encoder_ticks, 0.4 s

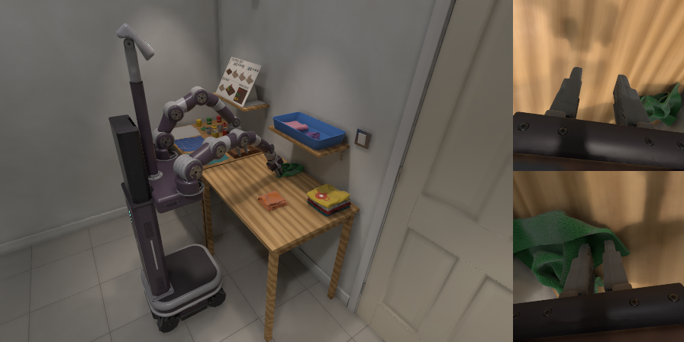R joints -14 72 6 49 -14 27 -65, 699 -51 23, 46 1 -89, -89 -1 -46, 17. L joints -3 28 25 85 7 28 -93, 542 150 122, 24 -7 -97, 97 0 24, 41. Torso joints 648. Base. Camera -291 -1288 951, 47 72 -50, 84 -54 2
1885,2872,2113,2605,1888,2352,1309,17,2013,2367,2332,3020,2130,2364,988,41,648,0,0,2048

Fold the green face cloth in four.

1878,2785,2184,2709,1821,2271,1386,19,2013,2368,2331,3019,2130,2365,988,41,648,0,0,2048
